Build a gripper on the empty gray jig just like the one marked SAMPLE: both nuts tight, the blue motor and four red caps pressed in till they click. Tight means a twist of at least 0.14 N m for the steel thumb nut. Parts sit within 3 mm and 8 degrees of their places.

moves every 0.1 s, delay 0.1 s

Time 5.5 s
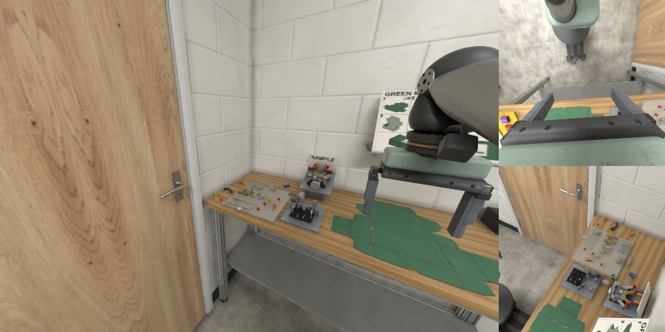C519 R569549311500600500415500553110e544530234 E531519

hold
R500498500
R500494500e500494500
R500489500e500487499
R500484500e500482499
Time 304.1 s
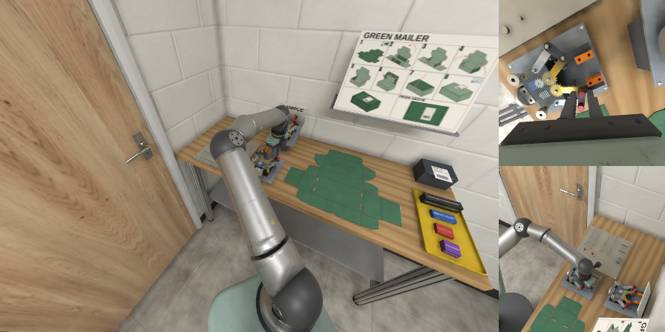C544 R533642415501600500576500565020e483570341 E479544

R496485501500500500507
R479486505500497500500e493499495
R460492510500493500500e486504494
R449500512500492500500e484505494
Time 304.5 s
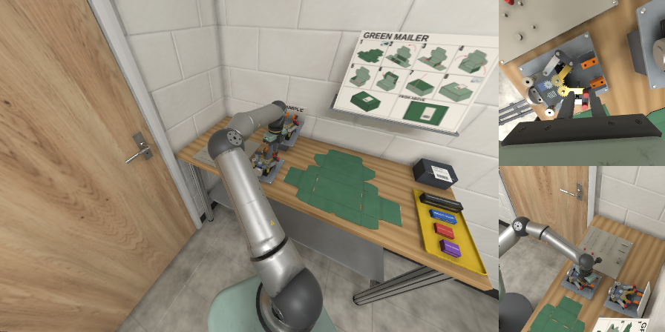C544 R524636417501600500573500569027e480569338 E479544

R447506512500491501500e484509496
R446509513500491501500
R445509514500491500500
R445508513500491500500
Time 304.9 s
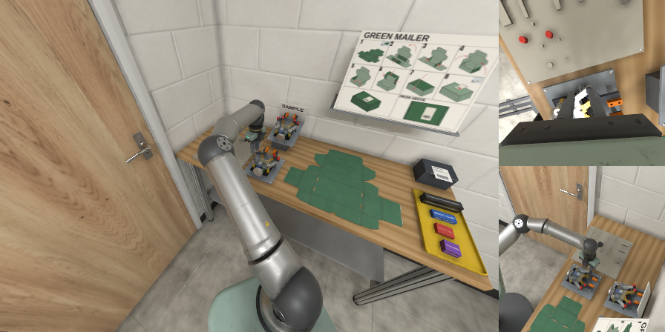C544 R500639423500600500563500578027e474573337 E479544

R446509513500491500500
R448510513500492501500
R452510512501492501500
R467510508501494501500
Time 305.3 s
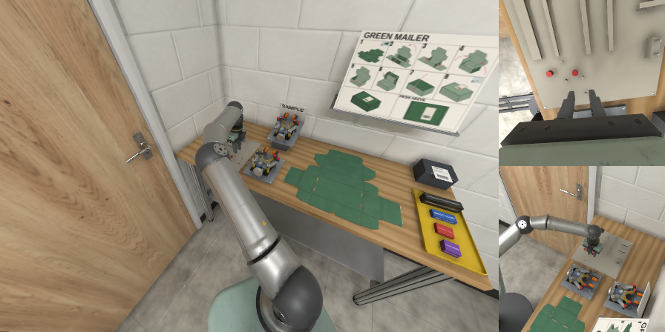C544 R478644429500600500552500585027e471580339 E479544

R483510504e496512503
R494507502
R498504500500500500500
hold
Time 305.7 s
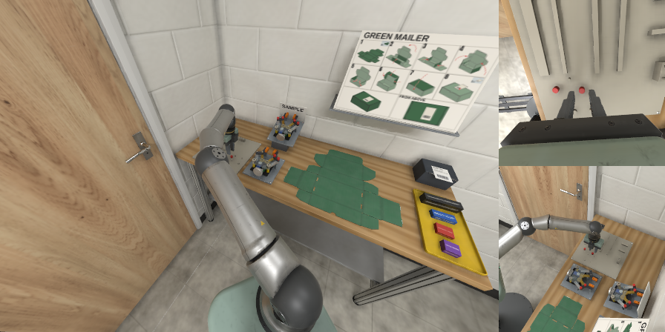C544 R473647430500600500550500586027e470584340 E479544

hold
hold
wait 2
R500508500500499500500
R500516500
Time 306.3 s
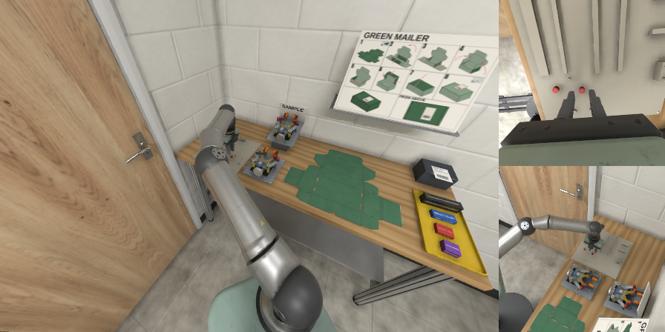C544 R473648430500600500550500587027e470584340 E479544

R500519500
R500516500
R500510500
R500504500
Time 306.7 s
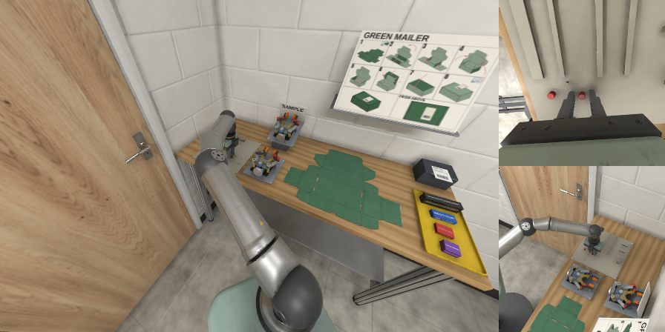C544 R473655430500600500550500587027e469587340 E479544

hold
hold
R500500500500500500473
hold
hold
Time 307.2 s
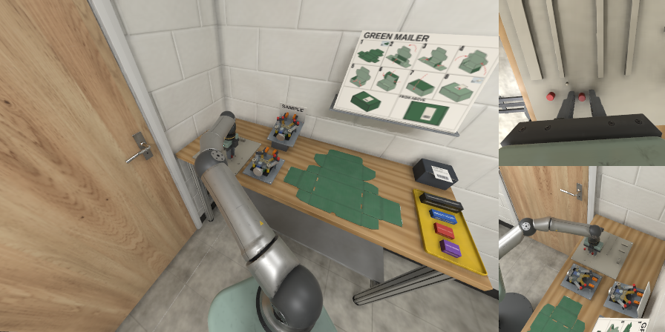C544 R473655430500600500550500587013e469587340 E479544

hold
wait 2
R500492500
R503484500
R514475498500498500500
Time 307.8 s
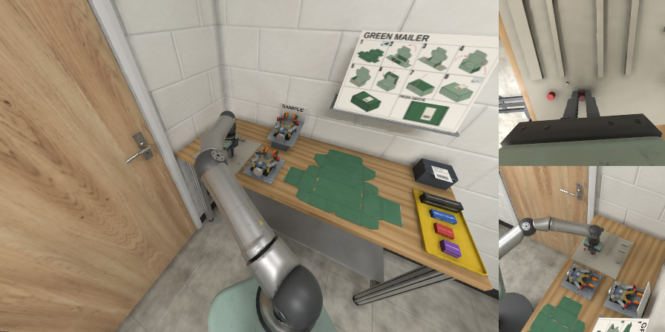C544 R473653430500600500549500587013e470585340 E479544

R527471497500496500500
R540473495500496500500e510480498
R548481495500495500500e511483500
R551487494500494500500e514484502
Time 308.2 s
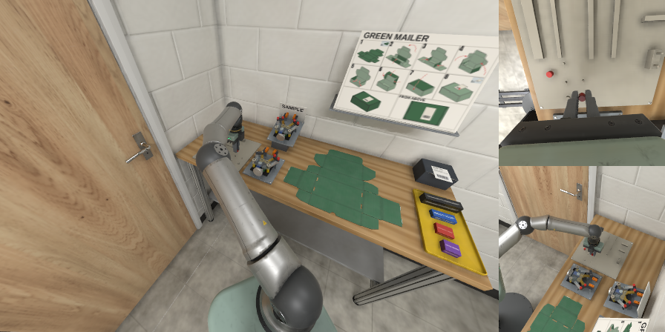C544 R487642428500600500545500589013e474577339 E479544

R552489494499494500500e517486502
R550491494499494500500e517489504
R545494495500495499500
R532499496500497499500
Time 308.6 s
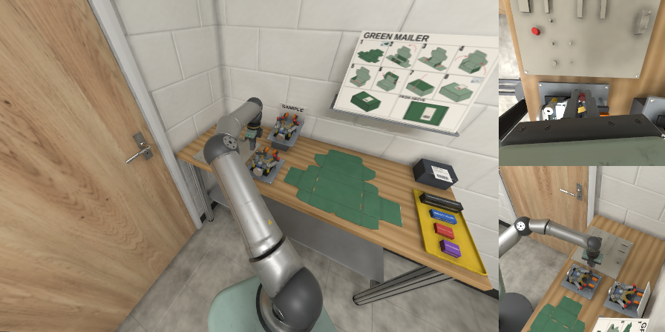C544 R509637426499600500536500593013e481571340 E479544

R518503498500498500500
R507504500
R502503500
hold
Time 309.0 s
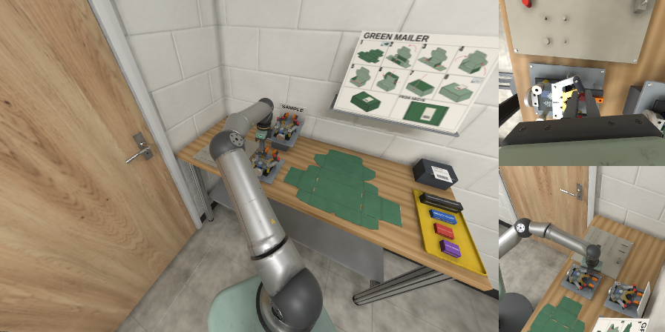C544 R516638425500600500534500594013e483571341 E479544

hold
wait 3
R500502500
R500504500
R500506500
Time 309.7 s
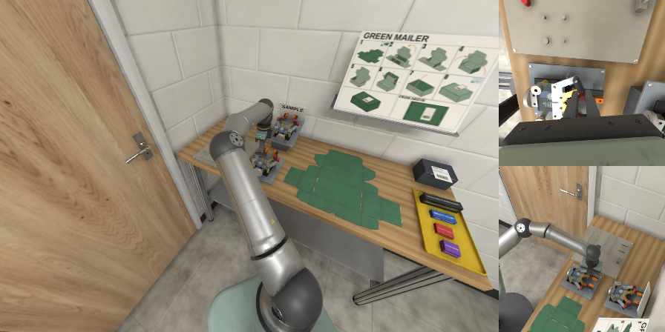C544 R516639425500600500534500594013e482571341 E479544

R500506500
R500505500
R500504500
hold
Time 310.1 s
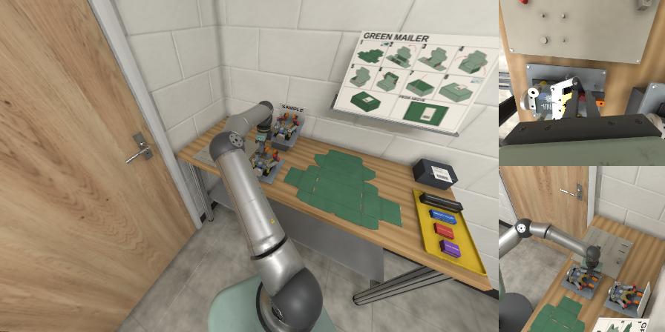C544 R516641425500600500534500594013e482572342 E479544

hold
hold
R500503500
R500506500
R500508500
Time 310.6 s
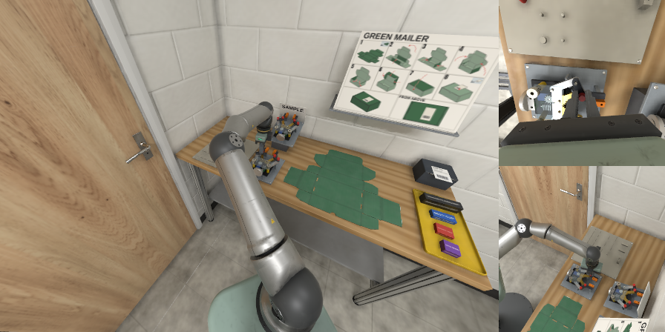C544 R516642425500600500534500594013e482572342 E479544

R500510500
R500511500
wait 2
R500507500
R500503500
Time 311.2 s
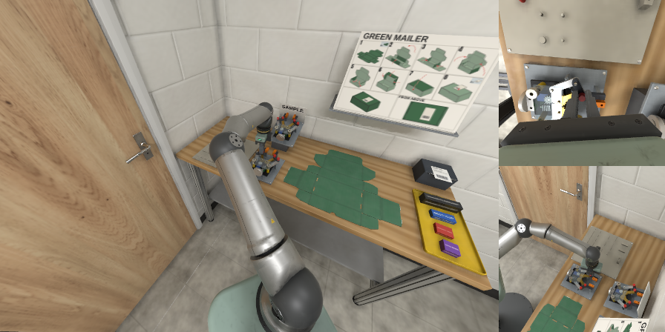C544 R516642425500600501534500594013e482572342 E479544

R500500500
R500497500
hold
R500497500
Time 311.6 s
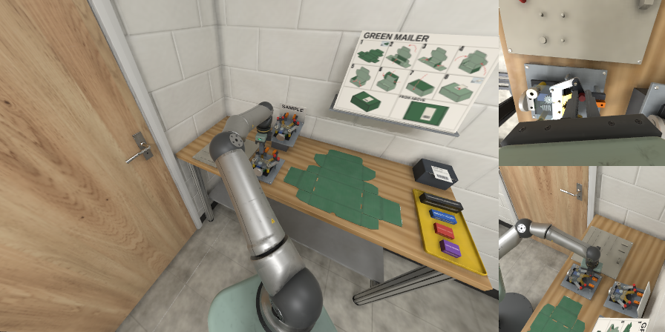C544 R516642425500600500534500594013e482572341 E479544

hold
hold
R500500500
R500501500500500500510
